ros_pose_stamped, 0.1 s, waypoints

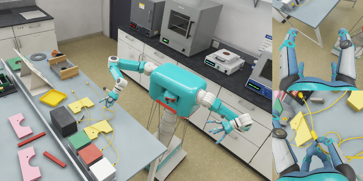R 525 -283 99, 66 -3 -75, -75 4 -66, 67, tips 0 -98 105, 7 0 124, 0 -17 79, -8 0 124. L 239 447 188, 51 -59 -62, -43 -80 40, 126, tips 0 73 123, 73 0 123, 0 -73 123, -73 0 123. Base. Camera 1316 645 1214, -61 -50 -61, -68 73 8
right_pose: {position: {x: 0.5246, y: -0.2827, z: 0.0990}, orientation: {x: -0.644, y: 0.678, z: -0.257, w: 0.244}}
right_gripper: {position: 0.0675}
right_thumb: {thumb_x: 0.0000, thumb_y: -0.0980, thumb_z: 0.1055}
right_index: {index_x: 0.0070, index_y: 0.0000, index_z: 0.1237}
right_middle: {middle_x: 0.0000, middle_y: -0.0171, middle_z: 0.0791}
right_ring: {ring_x: -0.0076, ring_y: 0.0000, ring_z: 0.1240}
left_pose: {position: {x: 0.2394, y: 0.4467, z: 0.1881}, orientation: {x: 0.890, y: -0.140, z: 0.332, w: 0.279}}
left_gripper: {position: 0.1261}
left_thumb: {thumb_x: 0.0000, thumb_y: 0.0727, thumb_z: 0.1231}
left_index: {index_x: 0.0728, index_y: 0.0000, index_z: 0.1231}
left_middle: {middle_x: 0.0000, middle_y: -0.0728, middle_z: 0.1231}
left_ring: {ring_x: -0.0728, ring_y: 0.0000, ring_z: 0.1231}
base: {forward: 0.0000, left: 0.0000, turn_left: 0.000}

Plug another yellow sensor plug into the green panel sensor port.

right_pose: {position: {x: 0.5302, y: -0.2557, z: 0.1001}, orientation: {x: -0.644, y: 0.678, z: -0.259, w: 0.243}}
right_gripper: {position: 0.0665}
right_index: {index_x: -0.0083, index_y: 0.0000, index_z: 0.1140}
right_middle: {middle_x: 0.0000, middle_y: -0.0171, middle_z: 0.0790}
right_ring: {ring_x: 0.0069, ring_y: 0.0000, ring_z: 0.1151}
left_pose: {position: {x: 0.2396, y: 0.4469, z: 0.1882}, orientation: {x: 0.890, y: -0.140, z: 0.332, w: 0.280}}
